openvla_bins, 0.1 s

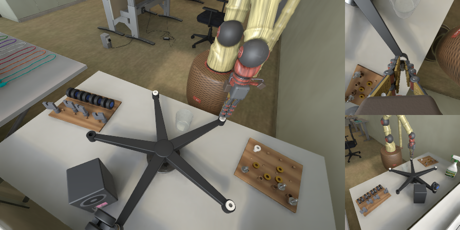R 233 -15 691, -5 63 78, 4 -78 63, 11. Base. Camera 679, 6 -63 -78

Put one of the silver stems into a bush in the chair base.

128 129 129 128 128 128 0 128 128 128
